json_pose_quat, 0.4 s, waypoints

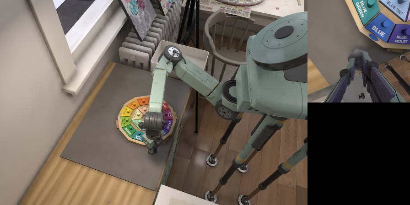R 558 229 95, 0 1 -100, -60 -80 0, 12. Base. Camera 492 725 1172, 8 -57 -82, -99 -16 2
{"arm": {"position": [0.558, 0.229, 0.095], "rotation": [0.003, -0.949, 0.317, 0.003], "gripper": 0.012}, "base": [0.000, 0.000, 0.000]}

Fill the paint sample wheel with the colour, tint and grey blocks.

{"arm": {"position": [0.592, 0.130, 0.100], "rotation": [0.003, -0.920, 0.392, 0.004], "gripper": 0.000}}
